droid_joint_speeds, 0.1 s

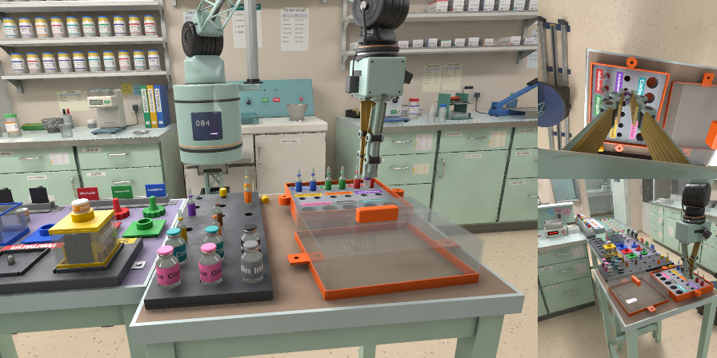R joints -29 59 82 -1 41 -60, 829 433 101, -1 -2 -100, 100 -1 -1, 15. Torso joints 264. Base. Camera 1572 137 306, -96 8 -29, 9 100 -3

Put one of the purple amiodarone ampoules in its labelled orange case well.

[-0.06, 0.06, -0.05, 0.01, -0.01, 0.06, 0.94, 0.000, 0.000, 0.000, 0.00]
